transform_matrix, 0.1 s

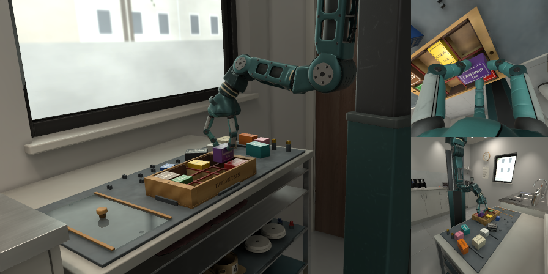R 380 145 104, 1 0 -100, -56 -83 -1, 35, tips 0 -27 151, 21 12 152, -22 13 152. Base. Camera -572 655 381, 88 -41 -22, -43 -90 -6
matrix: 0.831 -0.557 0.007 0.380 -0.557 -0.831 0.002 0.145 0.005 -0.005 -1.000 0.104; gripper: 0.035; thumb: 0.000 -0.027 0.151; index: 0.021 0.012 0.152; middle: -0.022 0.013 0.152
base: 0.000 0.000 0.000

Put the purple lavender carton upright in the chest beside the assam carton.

matrix: 0.832 -0.555 0.006 0.380 -0.555 -0.832 0.001 0.145 0.004 -0.004 -1.000 0.096; gripper: 0.020; thumb: 0.000 -0.017 0.148; index: 0.011 0.005 0.148; middle: -0.011 0.003 0.147
